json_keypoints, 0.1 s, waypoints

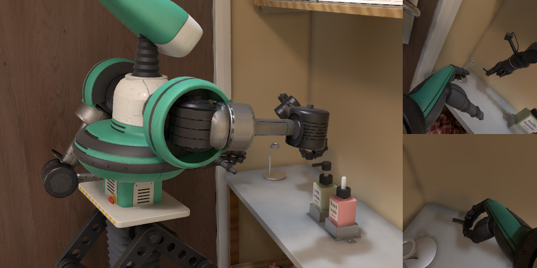R 630 55 110, 13 31 -94, 92 -38 0, 19, tips 15 29 124, 24 62 126, 6 63 125, -10 41 57, -22 41 51. L 394 127 106, 66 -69 -30, -75 -65 -14, 96, tips 15 12 123, 21 -106 124, 4 -106 125, -13 -107 122, -28 -104 102. Base. Camera -474 -1121 652, 49 83 -28, 86 -51 -3
{"right": {"points": [613.6, 17.5, 222.5, 611.8, 62.3, 109.5, 647.4, 47.6, 109.7], "thumb": [15.1, 28.9, 124.0], "index": [23.9, 62.2, 125.8], "middle": [5.9, 62.8, 124.8], "ring": [-10.1, 41.5, 56.7], "little": [-21.6, 41.4, 51.4]}, "left": {"points": [315.3, 210.5, 142.1, 350.7, 89.7, 98.3, 437.5, 164.9, 114.5], "thumb": [15.0, 12.0, 123.1], "index": [21.1, -105.7, 124.2], "middle": [4.0, -106.2, 125.3], "ring": [-12.5, -106.9, 121.5], "little": [-28.1, -104.4, 102.2]}, "base": [0.0, 0.0, 0.000]}

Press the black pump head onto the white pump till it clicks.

{"right": {"points": [604.4, -19.4, 260.1, 601.0, 23.4, 147.3, 625.1, 17.9, 147.2], "thumb": [16.9, 42.5, 120.9], "index": [22.4, 53.9, 123.4], "middle": [5.7, 57.0, 122.7], "ring": [-10.4, 41.8, 56.5], "little": [-21.2, 41.3, 51.6]}, "left": {"points": [315.3, 210.7, 142.5, 350.8, 90.0, 98.6, 437.5, 165.3, 114.9], "index": [21.1, -105.6, 124.2]}, "base": [0.2, -0.1, 0.000]}
